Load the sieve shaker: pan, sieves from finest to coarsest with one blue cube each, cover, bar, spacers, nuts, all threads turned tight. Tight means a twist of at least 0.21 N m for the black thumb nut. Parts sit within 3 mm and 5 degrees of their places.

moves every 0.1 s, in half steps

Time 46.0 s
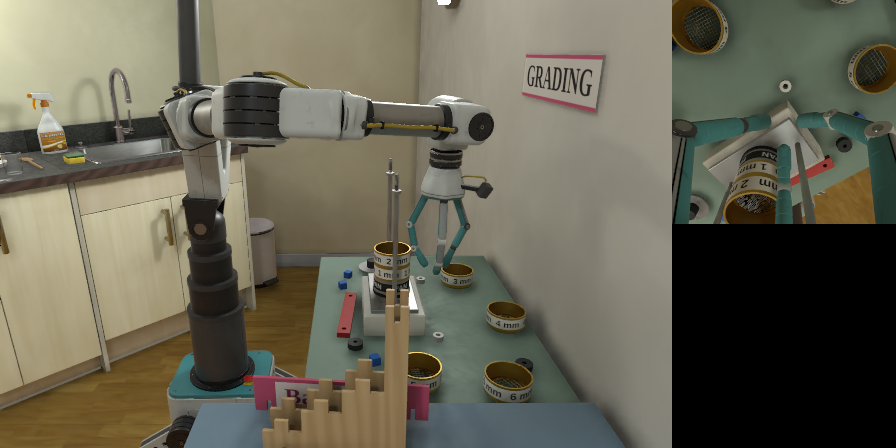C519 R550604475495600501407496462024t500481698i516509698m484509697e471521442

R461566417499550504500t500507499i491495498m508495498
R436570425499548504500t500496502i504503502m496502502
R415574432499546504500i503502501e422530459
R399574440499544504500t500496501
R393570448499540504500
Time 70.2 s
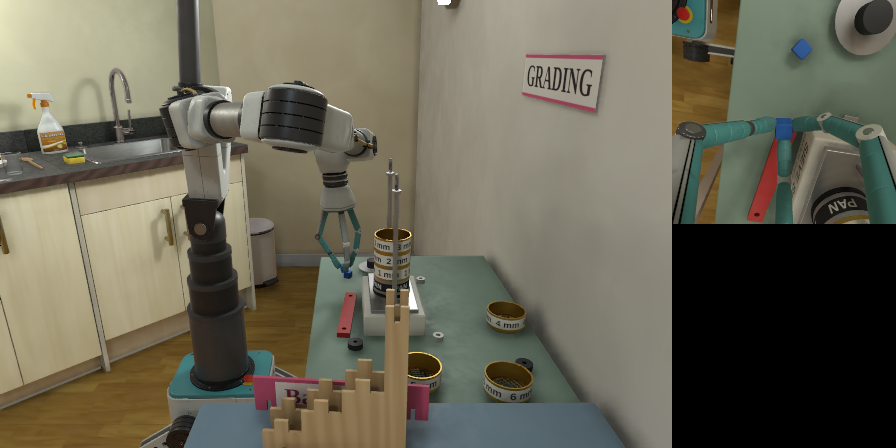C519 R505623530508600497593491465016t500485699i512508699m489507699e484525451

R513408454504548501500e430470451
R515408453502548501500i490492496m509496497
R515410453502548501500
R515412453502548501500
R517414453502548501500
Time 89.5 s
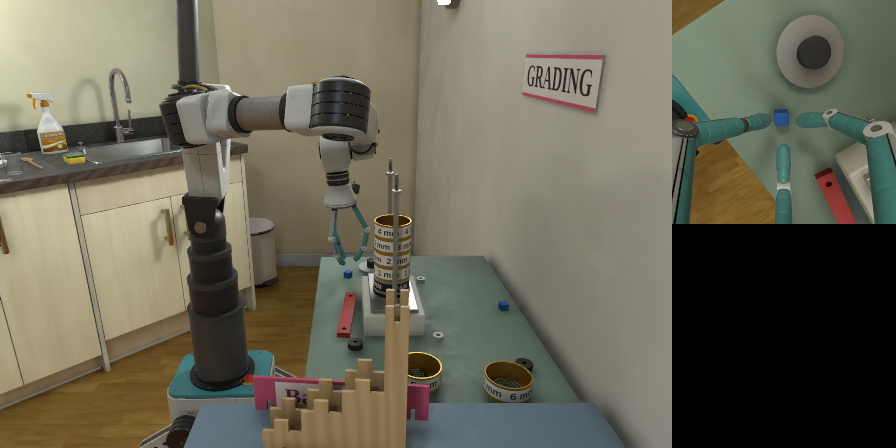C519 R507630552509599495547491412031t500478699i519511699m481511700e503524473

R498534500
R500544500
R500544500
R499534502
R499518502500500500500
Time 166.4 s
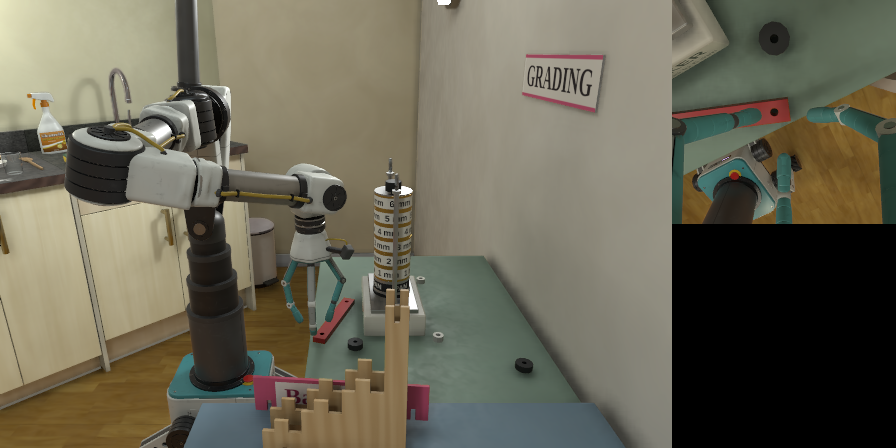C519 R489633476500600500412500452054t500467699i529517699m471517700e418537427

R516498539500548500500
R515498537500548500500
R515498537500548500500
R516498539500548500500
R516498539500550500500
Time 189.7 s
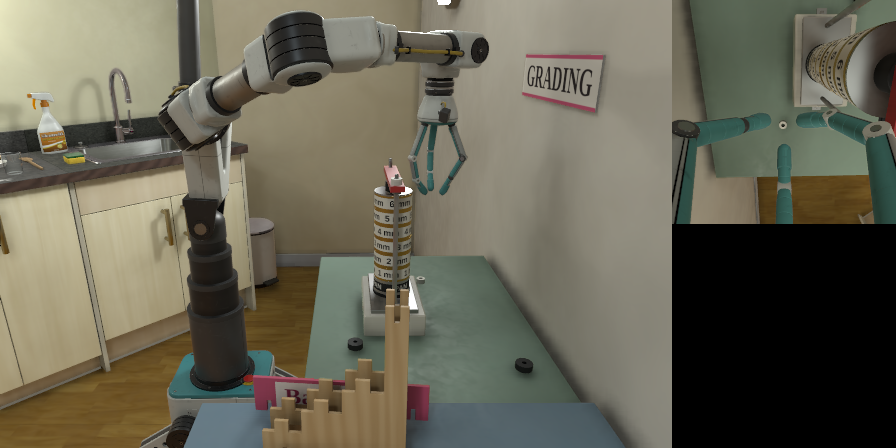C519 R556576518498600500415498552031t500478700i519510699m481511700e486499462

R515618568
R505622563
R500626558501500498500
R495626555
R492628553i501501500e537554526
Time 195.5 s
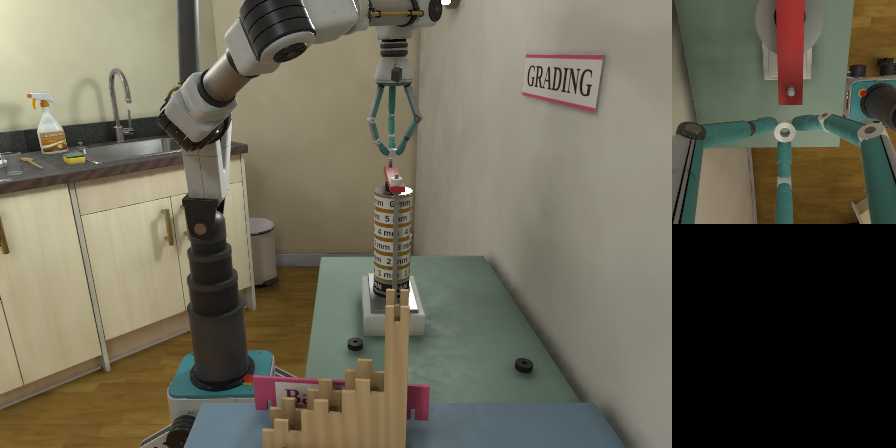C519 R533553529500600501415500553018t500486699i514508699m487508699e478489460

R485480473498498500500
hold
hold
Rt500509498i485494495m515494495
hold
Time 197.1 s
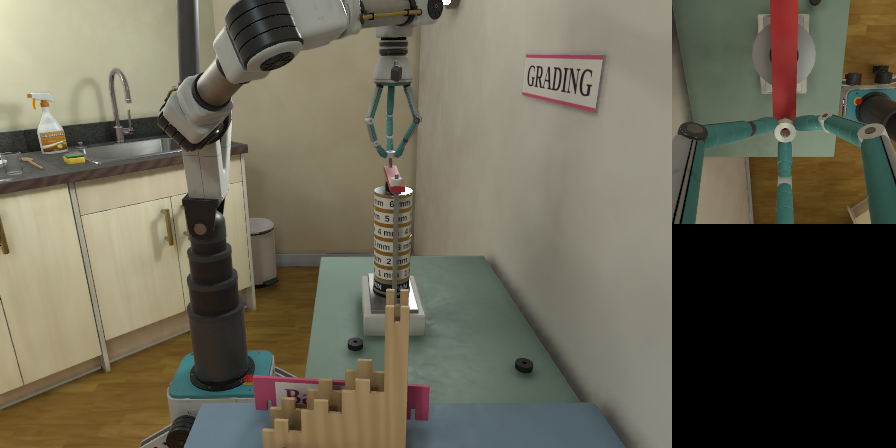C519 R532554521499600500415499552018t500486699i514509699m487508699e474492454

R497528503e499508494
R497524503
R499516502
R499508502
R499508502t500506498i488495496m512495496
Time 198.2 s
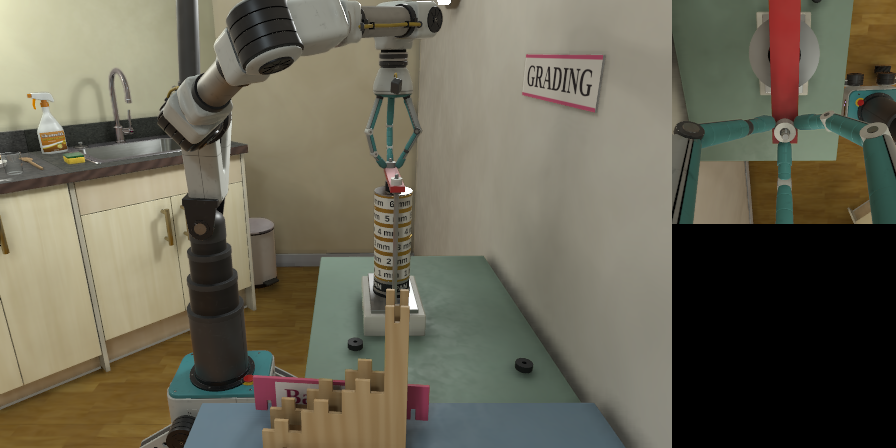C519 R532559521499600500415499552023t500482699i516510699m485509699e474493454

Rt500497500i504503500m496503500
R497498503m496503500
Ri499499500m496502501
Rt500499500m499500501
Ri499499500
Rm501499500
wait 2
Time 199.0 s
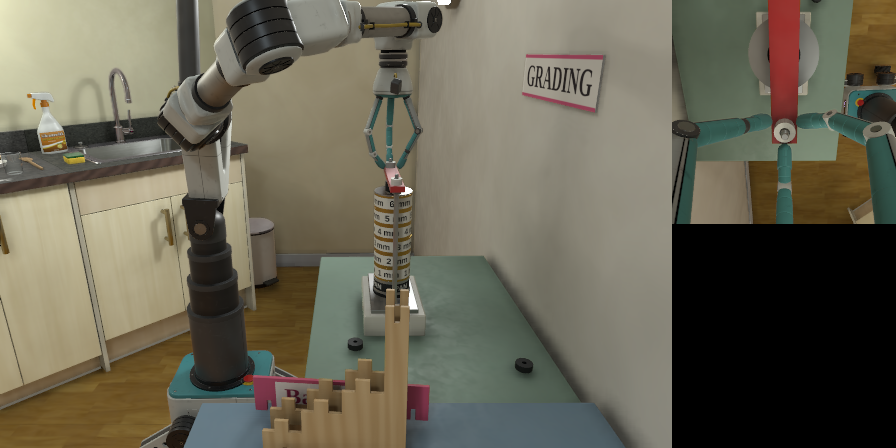C519 R532559521499600500415499552030t500479699i518511699m481512700e474493454

R499486502m500499500
R499474502
R496458501
R489452498500498498500
R473460490500492498500
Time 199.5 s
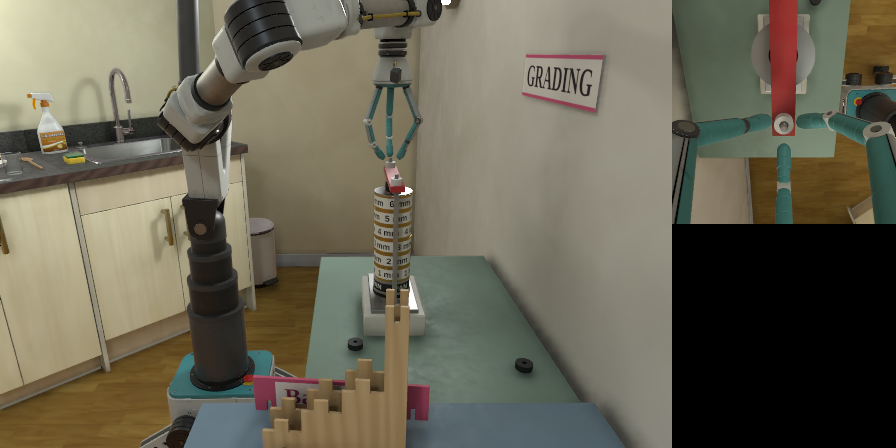C519 R531553520500600500414500552030t500479699i518511699m481511700e474492454

R452478479500488498500
R429510462500480500500
R417536446500474498500
R413562437500470498500e420568425
R416578434500470498500
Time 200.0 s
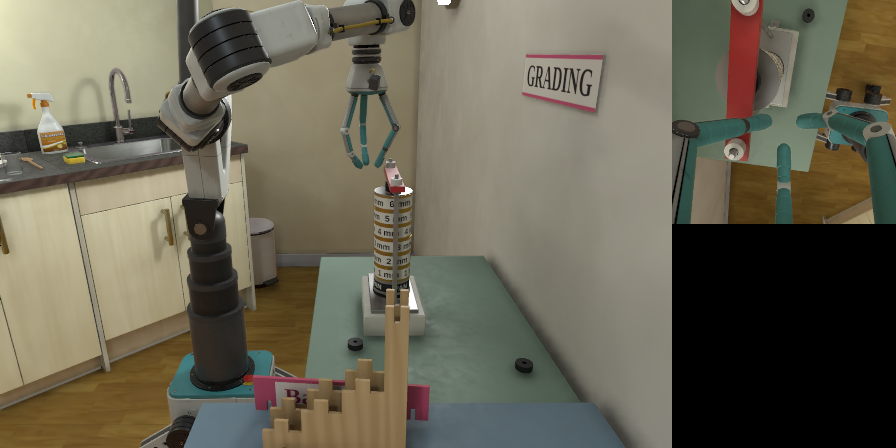C519 R517559510501600500407501537030t500479699i518511699m481511700e463499444

R426590434500468500500
R434596434498466500500
R447604433498466500500
R456608430498464500500
R471612431498462500500
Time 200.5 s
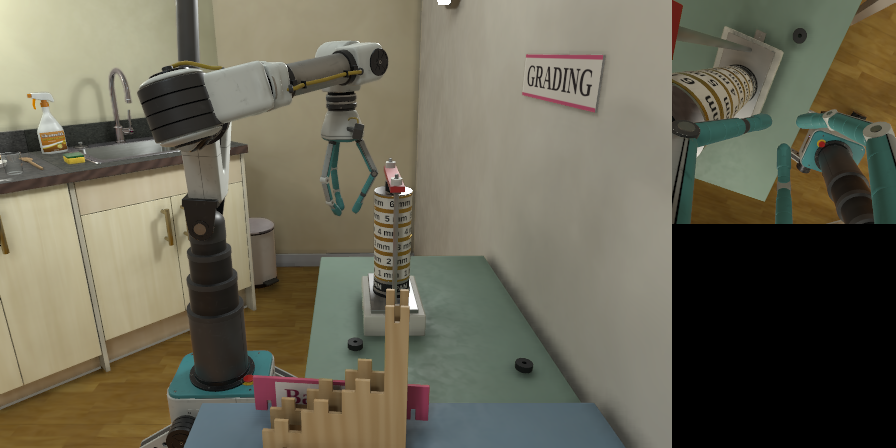C519 R505580495502600500401501513030t500479699i518511699m481511700e446518431

R483614430498462500500
R494616434498460500500
R502616434500460500500
R509618434500458500500
R513618435498458499500t500497500i503501500m498501500
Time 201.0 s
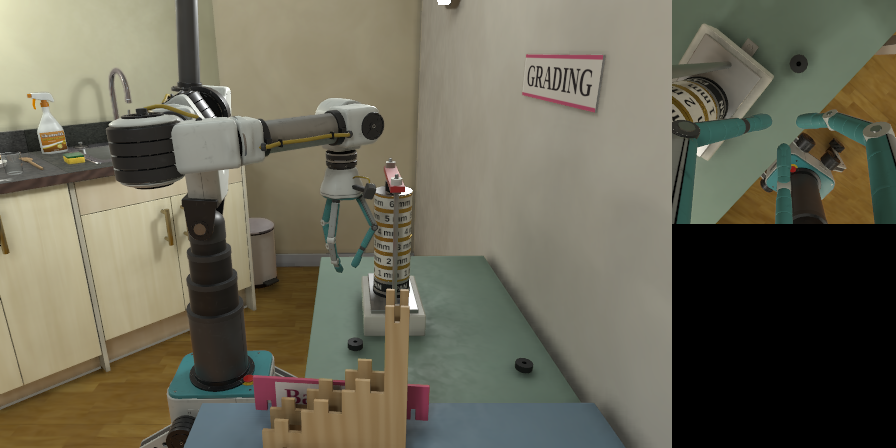C519 R505606481501600501401501483030t500479699i518511699m481511700e434532428

R517616436498458499500t500493500i506503500m495503500
R518612440498458499500m495503500
R518600446498462500500
R515586453498468500500
R511562469500476498500
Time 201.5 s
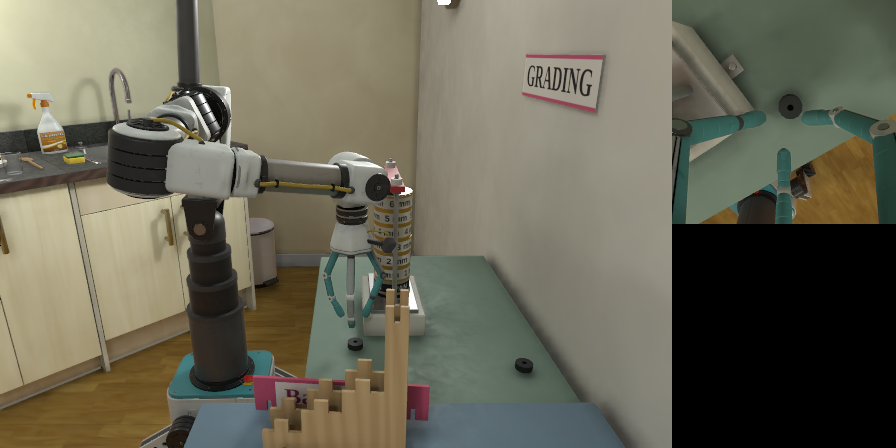C519 R509628469500600500410500457043t500472699i524514699m476514700e432535427

R507540478500484498500
R503518489
hold
R499500502
hold
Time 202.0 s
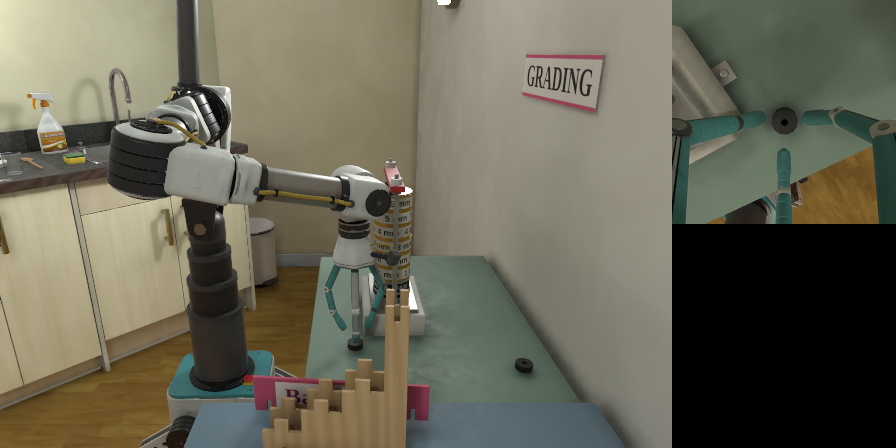C519 R510632466500600500412501452043t500472699i524514699m476514700e432536427

hold
hold
R499504502
R499512502
R499528502
R500536502
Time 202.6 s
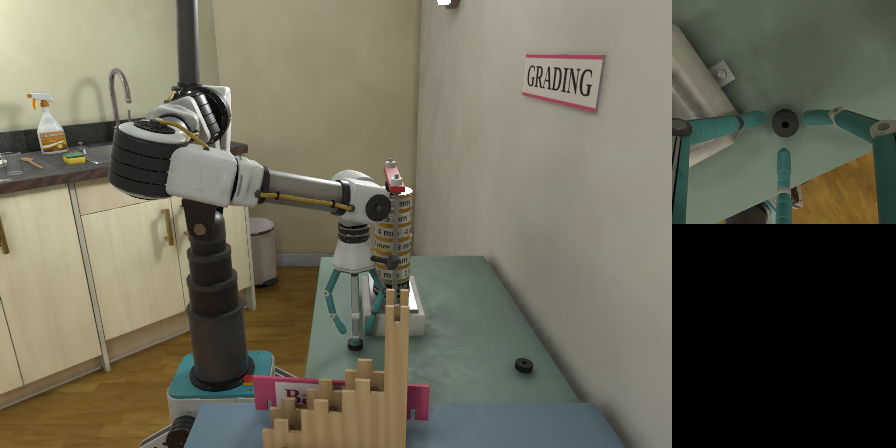C519 R510635467501600500412501452043t500472699i524514699m476514700e433535428

R498536500
R498528500
hold
hold
hold
R499498502t500502500i498499500m503498500
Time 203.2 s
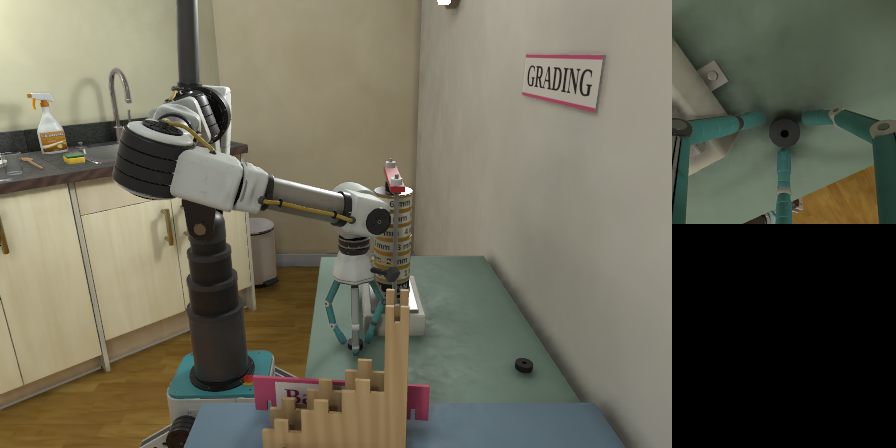C519 R510640466500600500412501452043t500472699i524514699m476514700e435536428

Rt500508500i493496500m508496500
Rt500512500i490494500m511494500
Rt500511500i491494500m505497500
Rt500501500i499500500m502499499
R499498502t500506497i492495496m510494496
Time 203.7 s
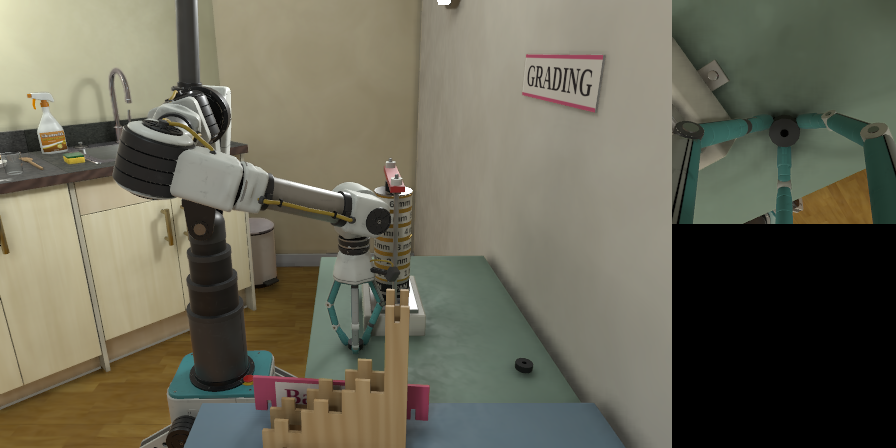C519 R510640467501600500412501452028t500480700i518511700m483510700e435536428

Rt500512495i484490493m518489493
Rt500516494i479487491m522487491
hold
Ri481488493m520488492
Rm520487492
hold
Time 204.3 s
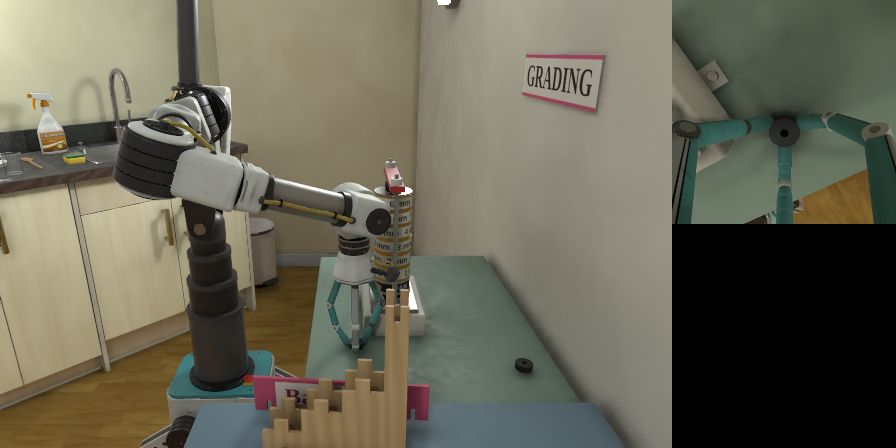C519 R510640467501600500412501452025t500481699i517510699m485510699e435536428

hold
R499486502
R497472503498496500500
R489450507500488500500
R481436513500476500500
R471426517500464500500
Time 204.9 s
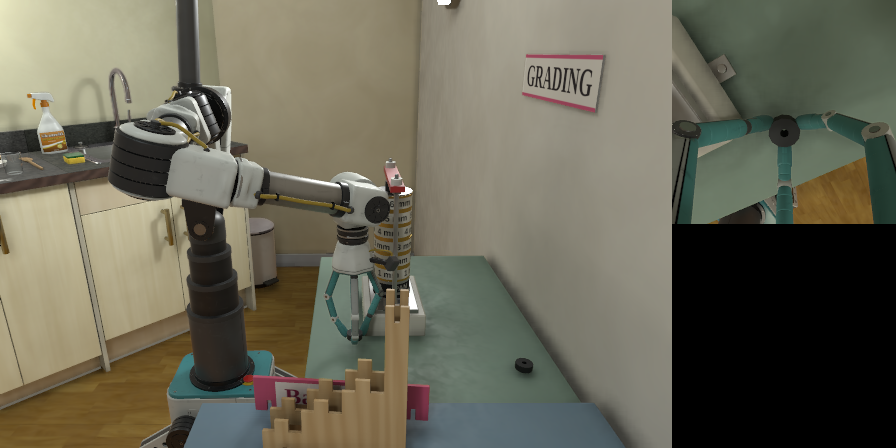C519 R508634467501600500415501447025t500481699i517510699m485510699e432536427

R466420523500456498500
R467420527500452498500
R468422528500452498500
R473424531498450500500
R475426531498450500500
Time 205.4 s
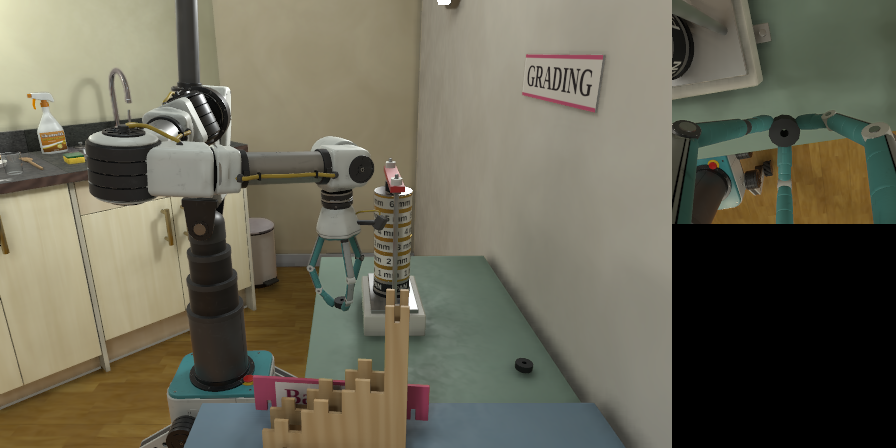C519 R502618472502600500438502422025t500481699i517510699m485510699e425537427

R479424532498450500500
R483424533500452500500
R488424536500452500500i481487492m519486492
R493424537500450500500
R497424538498450499500
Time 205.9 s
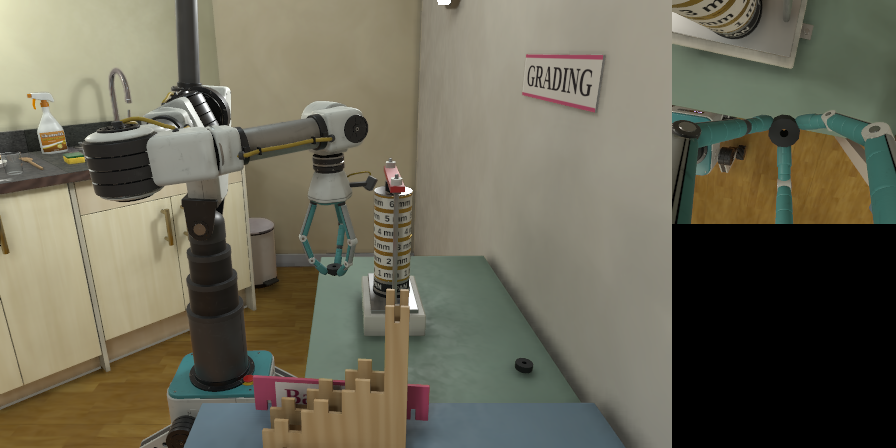C519 R499602479502600500470501405025t500481699i516510699m484509699e426536427

R501424539498450500500
R506424540498450500500
R510424541498450500500
R512424542500452500500
R516426541500452500500
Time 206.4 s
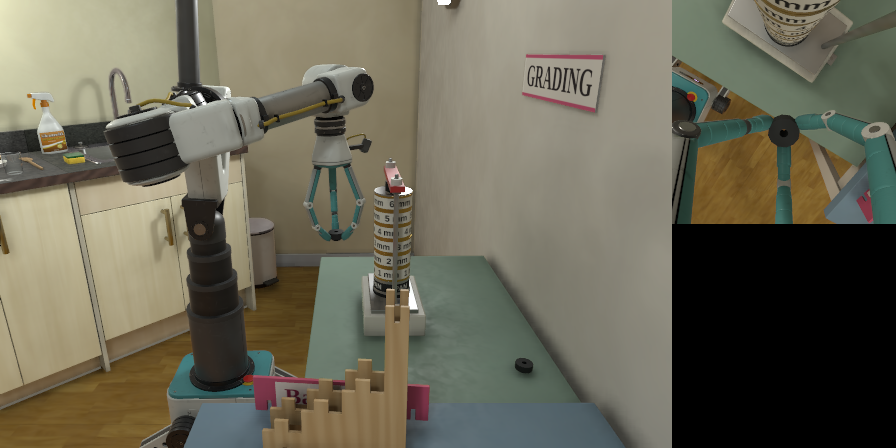C519 R501587487503600500506500400025t500481699i516510699m484509699e435530428

R520426540500452500500
R525426541498450500500e551458514
R527428543498450500500e552450518
R531430544498450500500e554454520
R533432543498450500500e555456524
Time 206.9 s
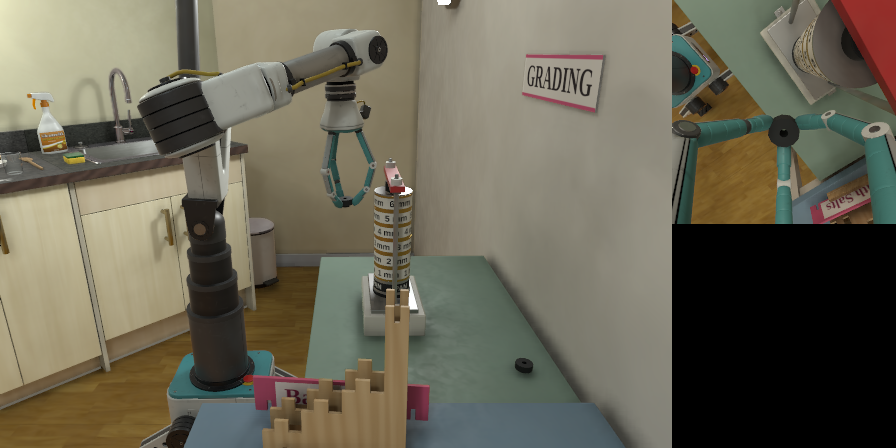C519 R506572495502600500541499409025t500481699i516510699m484509699e447520431

R538434544500450500500i482486493m520487492e556458527
R541436543500452500500
R546438546500452500500
R550444545498452500500
R553448547498450500500
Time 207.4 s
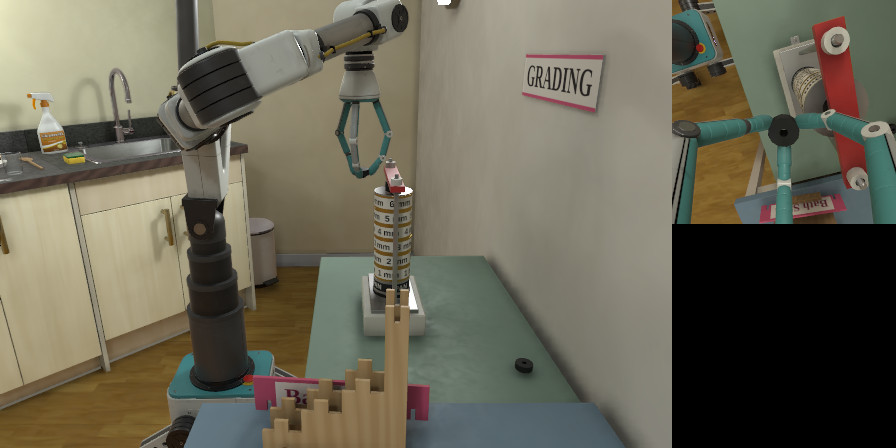C519 R516559504502600500571499430025t500481699i517509699m485509699e461510438

R557452548498450500500
R559456549500450502500
R559464549500454502500
R557472546500458500500e550476543
R544484537500468500500e535482533
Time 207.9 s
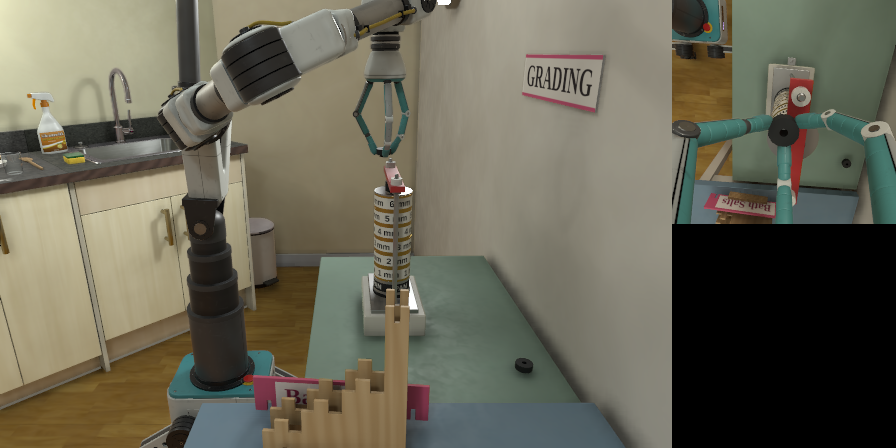C519 R529551514500600500591501459025t500481699i517509699m485509699e474504449

R528494524500478498500
R514500513500488498500
hold
R499500504
Ri481488492m518486492
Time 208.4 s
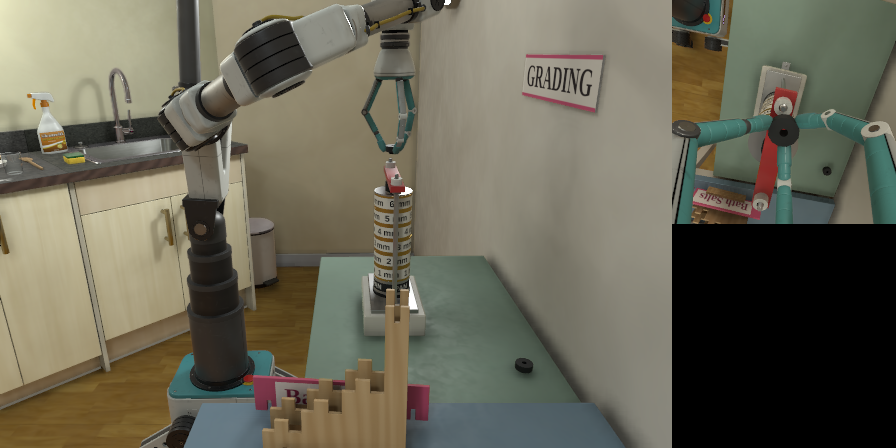C519 R533550517500600500595500468025t500481699i517509699m485509699e477502452

hold
hold
R498498507
R495498514
R495500520
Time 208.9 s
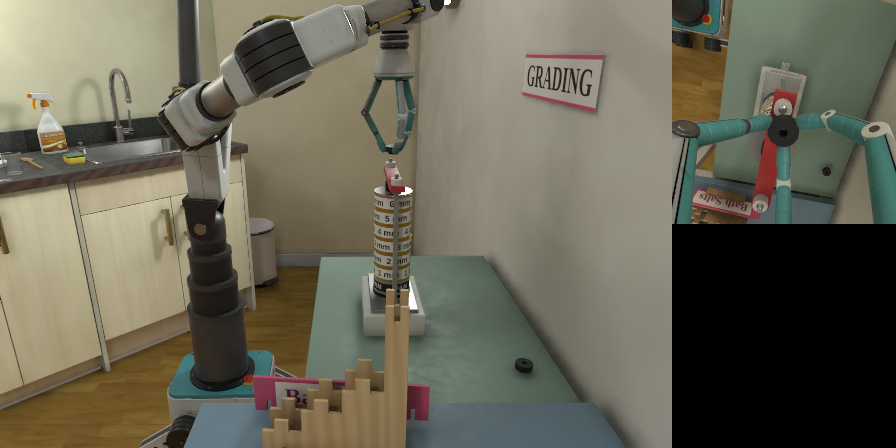C519 R533550518500600500595500468025t500481699i516509698m484508699e478502452

R493504522
R494506518
R495508512
R498512507
R497514505i482487493m519487492
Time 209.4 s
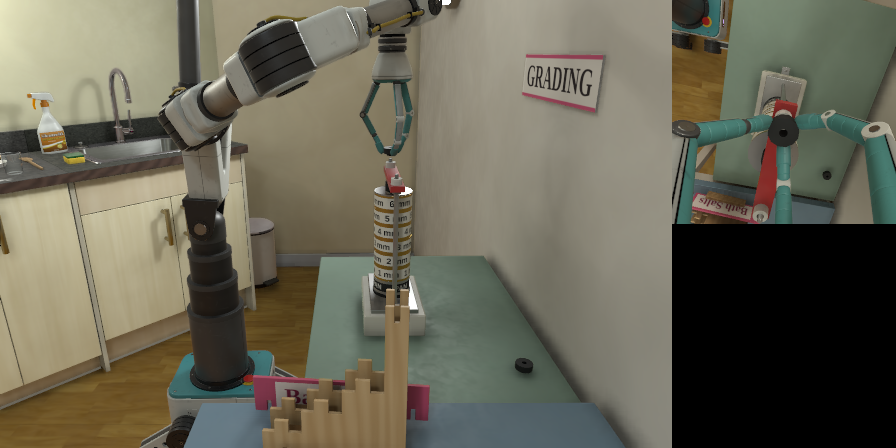C519 R532552520500600500595500468025t500481699i516509698m484508699e479502453

R499514502500500502500
R497510503
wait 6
R497498503
hold
hold
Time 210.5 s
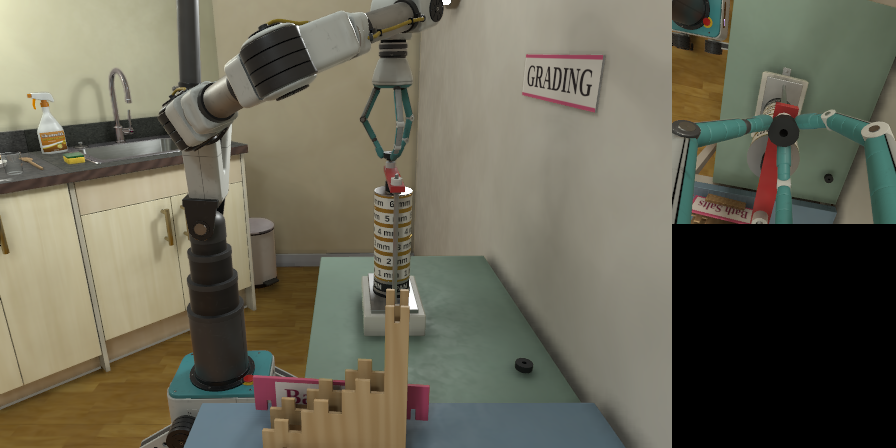C519 R532555521499600500595501468025t500481699i517509699m485509699e479503453

R497498503500522500500
R497498503500548500500
R495498503500586500500e491492496
R495498503500612500500
R495498503500630500500
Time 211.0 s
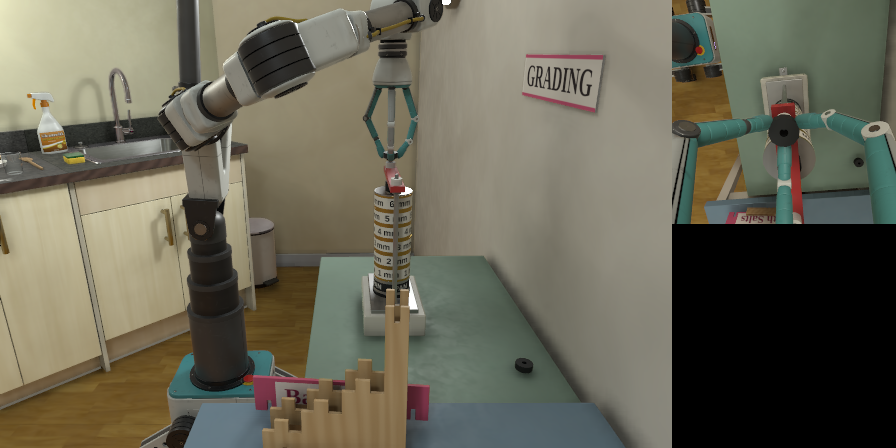C519 R532555521499600500574501433025t500481699i517509699m485509699e478502453

R495498503500638500500e489486498
R495498503500640500500
R495498503500640500500i481487492m517485492
R497498503500640500500e489486498
R497498503500640500500
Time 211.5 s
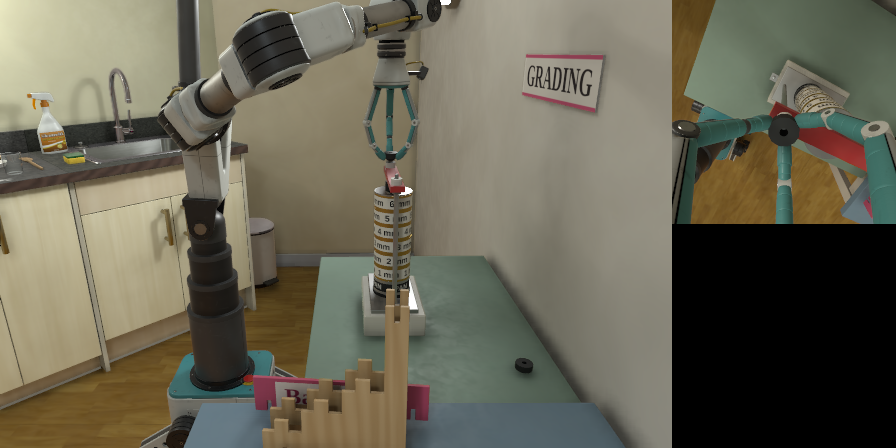C519 R531555521500600501483501401025t500481699i517508699m485509699e477499453

R497498505500640500500
R497498505500640500500e487484499
R497498505500640500500
R497498505500640500500
R497498505500640500500e488480503
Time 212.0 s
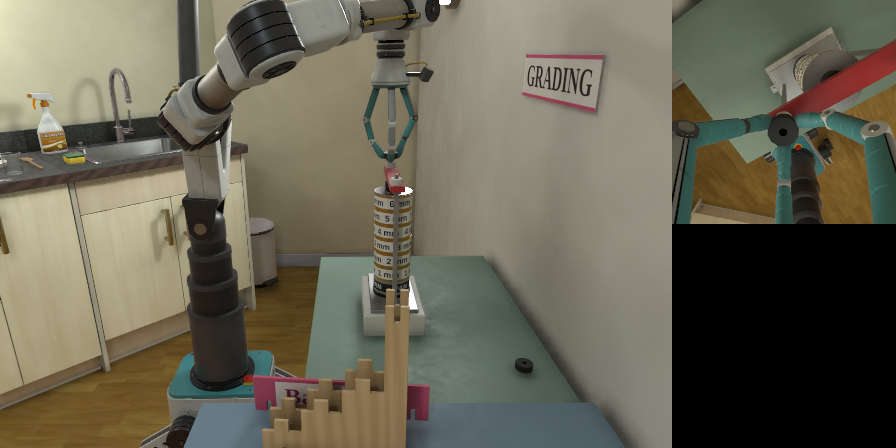C519 R531555521500600500407500463025t500480699i517508699m485509699e475495453

R499498502500640500500i481489493
R499498502500640500500
R499498502500640500500e488482503
R499498502500640500500
R499498502500640500500
